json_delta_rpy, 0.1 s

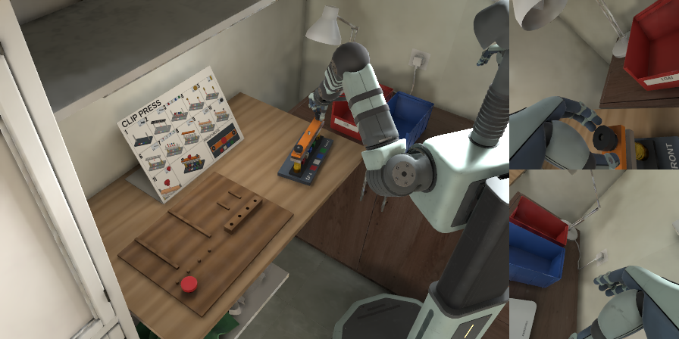R 428 -350 317, 0 0 -100, 100 0 0, 81, tips 13 -10 103, 18 89 104, 3 90 105, -11 90 102. L 597 160 139, 4 -3 -100, -100 8 -4, 40, tips 12 -13 104, 20 -65 105, 6 -66 105, -9 -34 53. Base. Camera -574 757 1091, 70 -21 -69, -30 -95 0

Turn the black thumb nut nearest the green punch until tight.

{"left": {"grip": 0.51}}
